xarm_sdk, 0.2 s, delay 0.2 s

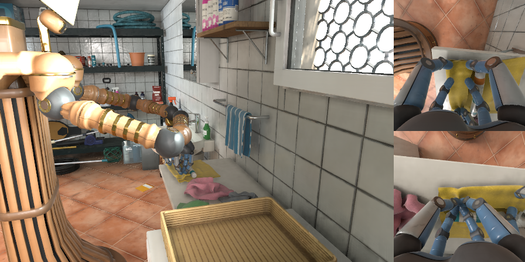R 606 -55 38, 0 0 -100, 68 73 0, 2, tips 0 -11 179, 9 0 178, -1 11 178, -13 3 180. L 598 116 36, -1 1 -100, 68 73 0, 50, tips 0 35 179, 34 -1 179, -1 -34 179, -35 -1 179. Base. Camera 264 -1393 611, 29 92 -25, 95 -31 -1
right.set_servo_cartesian([606.3, -55.4, 38.2, 179.9, -0.2, 136.9])
right.set_gripper_position(10)
right.move_thumb(0.0, -10.5, 178.7)
right.move_index(8.8, 0.4, 178.3)
right.move_middle(-1.0, 11.4, 178.0)
right.move_ring(-12.7, 2.7, 179.6)
left.set_servo_cartesian([597.5, 116.1, 35.7, 180.0, -0.4, 136.8])
left.set_gripper_position(216)
left.move_thumb(0.0, 34.9, 178.9)
left.move_index(34.3, -0.5, 178.7)
left.move_middle(-0.7, -34.4, 179.0)
left.move_ring(-34.7, -0.6, 178.6)
base.move(0.0, 0.0, 0.0)

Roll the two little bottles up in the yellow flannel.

right.set_servo_cartesian([606.4, -54.9, 38.0, 179.9, -0.2, 136.9])
right.set_gripper_position(0)
right.move_thumb(0.0, 4.4, 169.5)
right.move_index(-12.7, -0.2, 163.9)
right.move_middle(0.0, -9.5, 164.8)
right.move_ring(11.3, 0.1, 164.8)
left.set_servo_cartesian([597.0, 115.5, 27.8, 180.0, -0.4, 136.8])
left.set_gripper_position(207)
left.move_thumb(0.0, 34.3, 179.0)
left.move_index(33.3, 0.4, 178.7)
left.move_middle(0.3, -33.4, 179.0)
left.move_ring(-34.6, -0.6, 178.6)
